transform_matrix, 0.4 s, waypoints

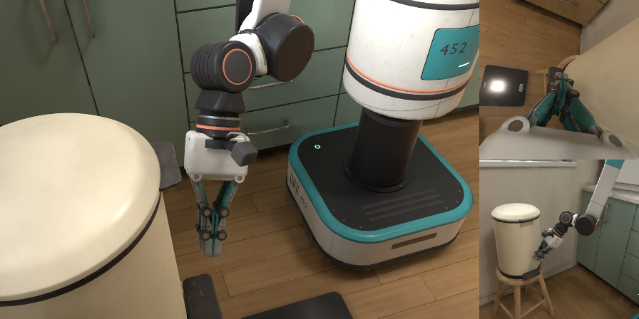R 403 -593 607, 53 -25 -81, -11 -97 23, 0. Camera 789 -654 1138, -70 20 -69, 29 96 -1
matrix: 0.838 -0.114 0.533 0.403 0.031 -0.967 -0.254 -0.593 0.544 0.229 -0.807 0.607; gripper: 0.000

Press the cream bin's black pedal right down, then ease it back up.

matrix: 0.847 -0.075 0.526 0.406 0.069 -0.966 -0.249 -0.599 0.527 0.247 -0.813 0.587
